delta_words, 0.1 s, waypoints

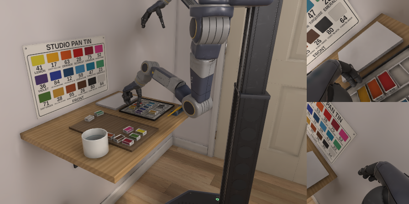R 0 86 1371, 0 100 0, -98 0 18, 96, tips 15 -12 123, 21 106 124, 4 106 125, -13 107 122, -28 104 102. L -107 456 1118, -1 100 1, 86 2 -52, 43, tips 14 -17 124, 23 -75 125, 6 -75 124, -10 -43 56, -22 -41 51. Base. Camera 495, 0 37 93, 100 0 0

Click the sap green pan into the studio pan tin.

R right 0 L up 20 near 10 tipaway 0 open 1t500500499i500500500m501499501r500502507l501502506 B500500500
